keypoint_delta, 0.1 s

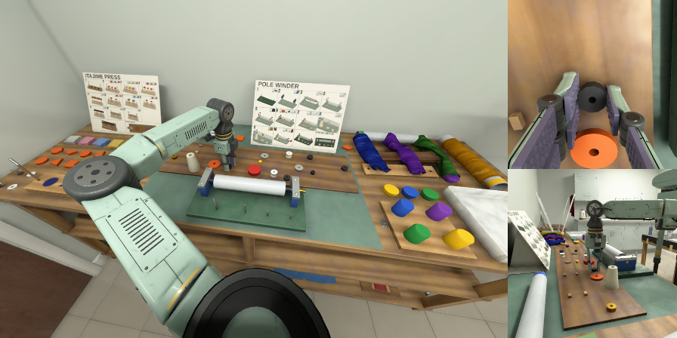R -109 501 527, 0 100 1, -31 1 -95, 24. Base. Head 2 45. Camera 531, 0 71 71, 100 0 0

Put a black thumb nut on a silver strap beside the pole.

R500497500493500477508500523 B500500500
